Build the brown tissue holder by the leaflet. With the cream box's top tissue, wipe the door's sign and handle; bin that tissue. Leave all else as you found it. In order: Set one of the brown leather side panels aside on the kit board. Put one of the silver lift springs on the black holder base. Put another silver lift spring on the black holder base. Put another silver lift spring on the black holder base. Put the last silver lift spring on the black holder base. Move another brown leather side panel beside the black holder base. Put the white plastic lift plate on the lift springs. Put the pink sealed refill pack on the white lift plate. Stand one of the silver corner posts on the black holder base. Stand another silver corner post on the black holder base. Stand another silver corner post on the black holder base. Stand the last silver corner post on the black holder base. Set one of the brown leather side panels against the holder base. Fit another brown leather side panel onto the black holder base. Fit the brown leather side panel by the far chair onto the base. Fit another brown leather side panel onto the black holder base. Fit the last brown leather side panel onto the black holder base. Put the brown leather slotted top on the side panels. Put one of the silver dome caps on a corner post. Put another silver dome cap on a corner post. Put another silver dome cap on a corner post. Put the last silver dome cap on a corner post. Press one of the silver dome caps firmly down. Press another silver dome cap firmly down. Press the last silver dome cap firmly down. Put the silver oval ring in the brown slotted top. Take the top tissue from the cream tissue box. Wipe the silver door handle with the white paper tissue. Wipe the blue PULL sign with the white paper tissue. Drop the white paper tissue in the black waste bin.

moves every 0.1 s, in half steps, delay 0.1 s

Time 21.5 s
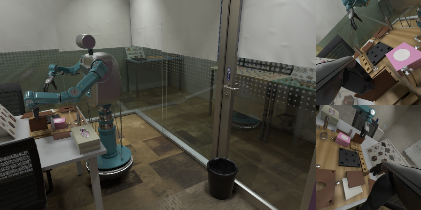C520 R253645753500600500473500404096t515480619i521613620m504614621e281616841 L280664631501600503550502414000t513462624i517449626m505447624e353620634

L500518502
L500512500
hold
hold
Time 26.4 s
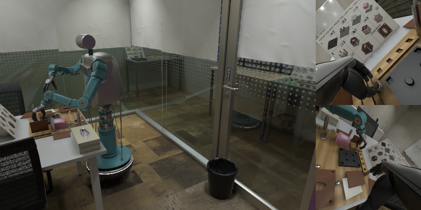C520 R253645753500600500473500404096t515480619i521613620m504614621e281616841 L268677658500600500590501543024t515473624i521434625m504434625e361645656

L500502498
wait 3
Lt500501500i500498500m500499500
Lt500509502i500488502m500493501
Lt500523502i501478502m500480502
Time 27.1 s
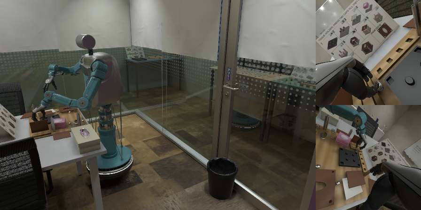C520 R253645753500600500473500404096t515480619i521613620m504614621e281616841 L268678658500600500590500543028t515475625i521430626m504432625e361645656

Lt500530500i502468499m501472502
Lt500530497i502472497m502471500
Lm502478498
hold
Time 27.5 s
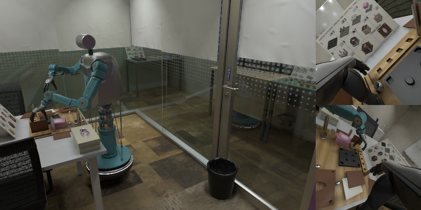C520 R253645753500600500473500404096t515480619i521613620m504614621e281616841 L268678658500600500590500543091t515506625i523398625m506402627e361645656

hold
hold
Lt500491501i500505501m500505500
Lt500485501i500511501m500511500
Lt500486501i500512501m500511500
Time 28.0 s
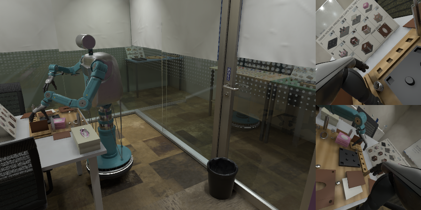C520 R253645753500600500473500404096t515480619i521613620m504614621e281616841 L268678658500600500590501543096t515510624i524396625m506395626e361645656

Lt500488500i500511500m500511500
Lt500488500i500511500m500512500
Lt500488500i500511500m500512500
Lt500488500i500511500m500512500
